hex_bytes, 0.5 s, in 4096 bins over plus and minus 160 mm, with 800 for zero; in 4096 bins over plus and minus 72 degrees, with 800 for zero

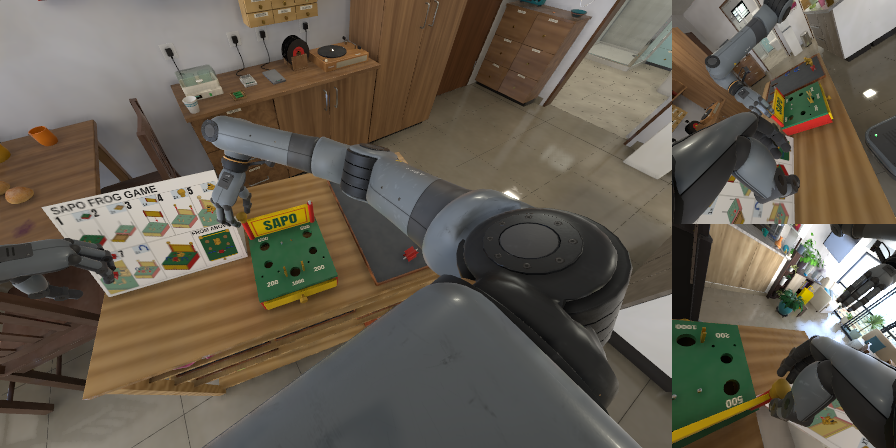R -271 542 421, -1 100 0, -48 0 -88, 33, tips 16 22 123, 26 71 125, 6 71 125, -13 40 67. L -469 438 176, 1 100 -1, -73 0 -68, 35, tips 17 -21 123, 26 -72 125, 6 -73 124, -15 -73 121. Base. Head -33 54. Camera 1596, 0 81 59, 100 0 0

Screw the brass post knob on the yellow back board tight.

7FD7FB80A7FA7FB818C257FE8328007F87BF8008007BF800800800800800800800800800800A31800800800800800800800800800800800800800800800800800
